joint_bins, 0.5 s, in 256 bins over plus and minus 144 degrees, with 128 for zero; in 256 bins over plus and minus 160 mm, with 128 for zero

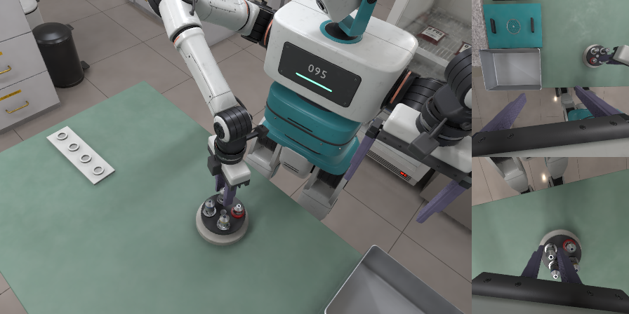R joints 121 13 -124 100 -62 63 99, 423 -47 79, 0 0 -100, 47 88 0, 36. L joints 138 51 -101 101 125 -110 53, 372 259 333, 0 0 -100, 0 -100 0, 128. Torso joints 378. Base. Camera 830 198 824, -55 -31 -78, -59 80 10

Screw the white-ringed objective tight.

122 131 135 128 122 134 79 73 128 128 128 128 128 128 128 255 128 128 128 128
